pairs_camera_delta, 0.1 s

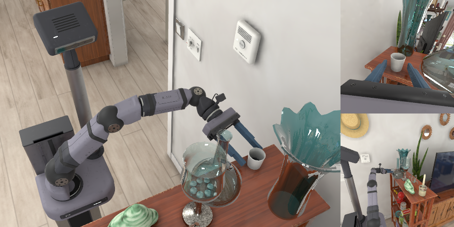R 263 136 1136, 63 72 -30, -75 47 -46, 74. Camera 943, 1 -69 -72

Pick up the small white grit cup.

position x=+15 y=+15 z=-8 rotation rx=-0.2 ry=+0.3 rz=-0.4 grip=-4
